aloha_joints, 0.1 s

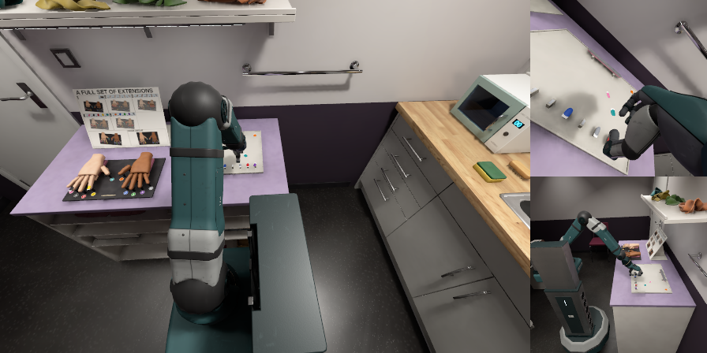R joints 96 37 108 -3 0, 10 -578 89, 0 0 -100, -11 -99 0, 18, tips 17 24 106, 17 70 108, 6 43 74. Torso joints 656. Base. Head -94 52. Camera -66 97 781, -4 -62 -78, -100 7 0
[1.682, 0.647, 1.892, -0.045, 0.005, 0.19, 0.017, 0.024, 0.106, 0.017, 0.070, 0.108, 0.006, 0.043, 0.074, 0.656, 0.000, 0.000, 0.000, -1.637, 0.901]

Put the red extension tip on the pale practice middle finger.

[1.681, 0.647, 1.893, -0.046, 0.005, 0.19, 0.016, 0.024, 0.106, 0.016, 0.070, 0.108, 0.006, 0.043, 0.073, 0.656, -0.018, 0.000, 0.002, -1.636, 0.901]
